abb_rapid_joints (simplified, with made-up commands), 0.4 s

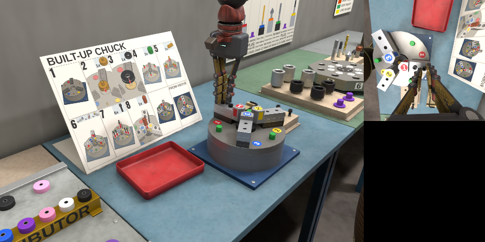R joints -25 16 32 90 0 42 94, 540 241 150, -1 0 -100, 94 35 0, 12. Torso joints 205. Camera -93 780 507, 75 -47 -47, -53 -85 1
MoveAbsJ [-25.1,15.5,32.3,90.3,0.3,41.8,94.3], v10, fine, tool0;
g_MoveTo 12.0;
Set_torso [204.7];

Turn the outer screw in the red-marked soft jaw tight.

MoveAbsJ [-25.0,15.3,32.3,90.3,0.6,41.9,102.9], v10, fine, tool0;
g_MoveTo 27.0;
